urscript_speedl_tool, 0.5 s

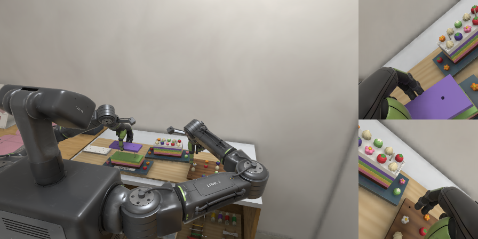R 72 583 862, 0 100 0, 24 0 97, 69, tips 15 4 125, 24 89 125, 6 89 126, -10 40 66, -21 39 60. L -252 545 904, -1 100 -1, -25 -1 -97, 52, tips 14 -9 125, 24 -76 125, 6 -76 125, -10 -42 56, -22 -42 50. Base. Camera 1536, 0 42 91, 100 -1 0

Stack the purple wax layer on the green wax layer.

speedl(in_tool([0.000, 0.000, 0.000, 0.00, 0.00, 0.00]), a=5) # right
rq_move(72) # right
set_thumb([0.000, 0.000, 0.000]) # right
set_index([0.000, 0.000, 0.000]) # right
set_middle([0.000, 0.000, 0.000]) # right
set_ring([0.000, 0.000, 0.000]) # right
set_little([0.000, 0.000, 0.000]) # right
speedl(in_tool([-0.001, -0.009, 0.010, 0.03, 0.03, -0.02]), a=5) # left
rq_move(156) # left
set_thumb([0.000, 0.000, 0.000]) # left
set_index([0.000, 0.000, 0.000]) # left
set_middle([0.000, 0.000, 0.000]) # left
set_ring([0.000, 0.000, 0.000]) # left
set_little([0.000, 0.000, 0.000]) # left
set_base([0.000, 0.000, 0.000])
